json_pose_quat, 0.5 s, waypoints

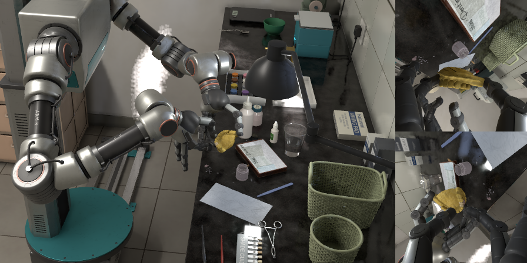R 521 -300 122, 61 42 -67, -61 -29 -74, 17, tips 0 -18 145, 23 102 129, 0 17 147, -23 102 129. L 572 -259 108, 39 -68 -62, 78 -12 62, 69, tips 0 46 145, 23 -78 145, 0 -42 147, -23 -78 145. Camera 583 -1553 1000, -6 83 -56, 99 10 4
{"right": {"position": [0.521, -0.300, 0.122], "rotation": [0.371, -0.785, 0.468, -0.168], "gripper": 0.017, "thumb": [0.000, -0.018, 0.145], "index": [0.023, 0.102, 0.129], "middle": [0.000, 0.017, 0.147], "ring": [-0.023, 0.102, 0.129]}, "left": {"position": [0.572, -0.259, 0.108], "rotation": [0.434, 0.748, 0.502, -0.032], "gripper": 0.069, "thumb": [0.000, 0.046, 0.145], "index": [0.023, -0.078, 0.145], "middle": [0.000, -0.042, 0.147], "ring": [-0.023, -0.078, 0.145]}}

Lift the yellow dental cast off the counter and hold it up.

{"right": {"position": [0.523, -0.298, 0.118], "rotation": [0.370, -0.785, 0.468, -0.168], "gripper": 0.018, "thumb": [0.000, -0.019, 0.145]}, "left": {"position": [0.573, -0.264, 0.113], "rotation": [0.438, 0.771, 0.462, 0.002], "gripper": 0.055, "thumb": [0.000, 0.021, 0.141], "index": [0.023, -0.079, 0.145], "middle": [0.000, -0.006, 0.138], "ring": [-0.023, -0.079, 0.145]}}
